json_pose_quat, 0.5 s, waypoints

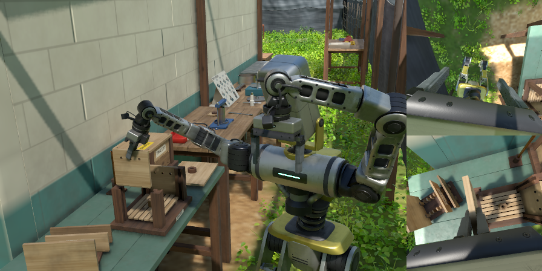R 179 -664 344, 15 -41 -90, -94 -34 0, 12. L 334 72 510, 0 0 -100, 0 -100 0, 110. Base. Camera 1220 539 906, -75 -59 -30, -61 79 -5
{"right": {"position": [0.179, -0.664, 0.344], "rotation": [0.129, 0.797, -0.561, 0.185], "gripper": 0.012}, "left": {"position": [0.334, 0.072, 0.510], "rotation": [0.000, 1.000, 0.001, 0.000], "gripper": 0.110}, "base": [0.000, 0.000, 0.000]}

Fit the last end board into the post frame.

{"right": {"position": [0.167, -0.664, 0.343], "rotation": [0.129, 0.796, -0.562, 0.184], "gripper": 0.000}}
